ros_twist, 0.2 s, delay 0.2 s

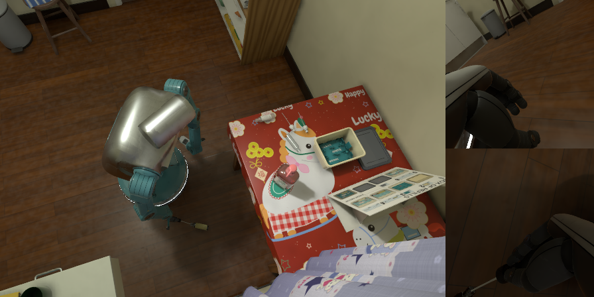R 228 -262 125, 62 7 -78, -78 -2 -62, 4, tips 16 36 124, 22 54 126, 4 55 125. L 150 275 190, -10 26 -96, 93 -32 -18, 36, tips 15 -21 124, 21 -72 126, 4 -72 125. Base. Camera 542 -464 2061, -6 37 -93, 97 23 3

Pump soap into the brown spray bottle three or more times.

right_twist: {linear: {x: 0.012, y: 0.000, z: 0.042}, angular: {x: 0.00, y: 0.00, z: 0.00}}
right_gripper: {position: 0.000}
right_thumb: {thumb_x: 0.000, thumb_y: 0.000, thumb_z: 0.000}
right_index: {index_x: 0.000, index_y: 0.000, index_z: 0.000}
right_middle: {middle_x: 0.000, middle_y: 0.000, middle_z: 0.000}
left_twist: {linear: {x: 0.000, y: 0.000, z: 0.000}, angular: {x: 0.00, y: 0.00, z: 0.00}}
left_gripper: {position: 0.036}
left_thumb: {thumb_x: 0.000, thumb_y: 0.000, thumb_z: 0.000}
left_index: {index_x: 0.000, index_y: 0.000, index_z: 0.000}
left_middle: {middle_x: 0.000, middle_y: 0.000, middle_z: 0.000}
cmd_vel: {linear: {x: 0.000, y: 0.000}, angular: {z: 0.00}}
